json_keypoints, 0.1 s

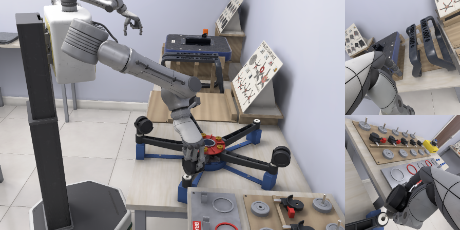R 309 -691 972, 0 3 -100, 9 -100 -3, 28, tips 14 22 134, 17 84 135, 7 48 67, -11 47 60. L 486 520 1093, 0 0 -100, -100 0 0, 53, tips 11 -4 134, 17 -98 136, 7 -47 80, -11 -44 71. Base. Camera -138 -1511 1620, 36 81 -46, 92 -39 4
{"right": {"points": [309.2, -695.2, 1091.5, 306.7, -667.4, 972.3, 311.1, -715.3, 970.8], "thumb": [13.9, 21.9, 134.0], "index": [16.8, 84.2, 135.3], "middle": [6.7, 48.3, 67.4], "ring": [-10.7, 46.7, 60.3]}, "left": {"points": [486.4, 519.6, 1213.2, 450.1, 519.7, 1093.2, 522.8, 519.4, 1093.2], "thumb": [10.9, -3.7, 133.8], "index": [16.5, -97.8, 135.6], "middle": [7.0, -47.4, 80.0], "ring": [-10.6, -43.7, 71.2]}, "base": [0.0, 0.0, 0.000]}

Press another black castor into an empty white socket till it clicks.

{"right": {"points": [309.6, -694.3, 1091.8, 307.8, -674.1, 972.4, 310.8, -706.9, 971.4], "thumb": [17.7, 60.9, 119.7], "index": [21.0, 46.3, 123.5], "middle": [6.7, 48.4, 67.4], "ring": [-10.6, 46.7, 60.4]}, "left": {"points": [486.3, 519.6, 1213.2, 449.8, 519.6, 1093.2, 522.8, 519.3, 1093.2], "thumb": [10.4, -3.7, 133.8], "index": [16.5, -97.6, 135.6], "middle": [7.0, -47.4, 80.1], "ring": [-10.6, -44.0, 70.8]}}
